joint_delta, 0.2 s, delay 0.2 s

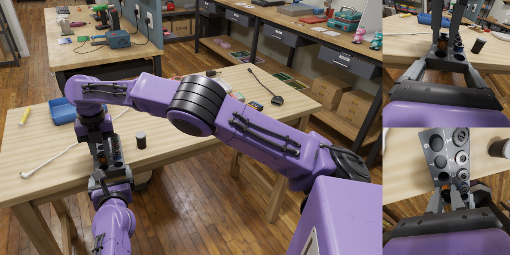R joints 120 -6 -32 54 57 -88 -119, 643 -345 53, 0 0 -100, -85 -53 0, 24. L joints 70 -15 91 48 12 8 56, 604 -314 11, 52 -83 -21, -85 -53 0, 88. Torso joints 630. Camera 247 161 575, 19 -79 -58, -97 -24 0

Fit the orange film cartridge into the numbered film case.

R494499502506497514493494 L500500500499501500500490
